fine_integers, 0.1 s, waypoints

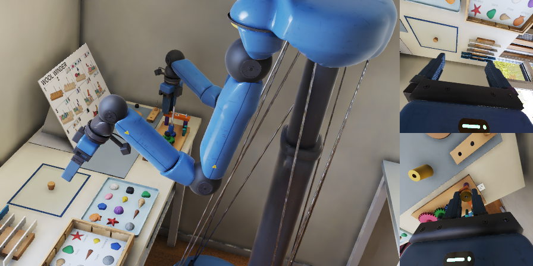R 388 -440 94, 0 0 -100, -39 -92 0, 27. L 482 286 248, 43 0 -90, 0 100 0, 94. Base. Camera 31 1371 1071, 10 -86 -50, -97 -20 15
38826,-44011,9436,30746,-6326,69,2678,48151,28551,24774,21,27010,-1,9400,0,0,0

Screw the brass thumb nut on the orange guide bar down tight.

38842,-44005,9230,30737,-6322,32,1,48208,28518,24776,15,27028,49,9400,-16,8,1
